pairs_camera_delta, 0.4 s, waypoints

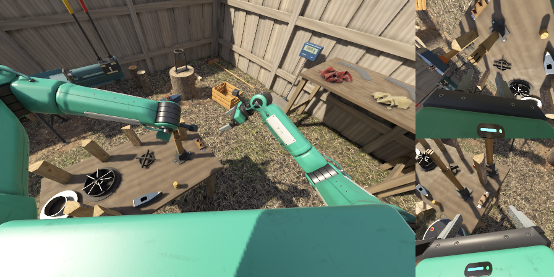R 90 -90 717, -61 30 73, 31 -76 57, 110. L -176 -29 612, -28 18 94, -31 91 -27, 52. Base. Camera 785, 0 -60 -80

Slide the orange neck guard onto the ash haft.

R: position x=+0 y=+0 z=+0 | L: position x=-87 y=-56 z=+54 rotation rx=-5.4 ry=+8.4 rz=-26.7 | base forward=+0 left=+0 turn_left=+0.0
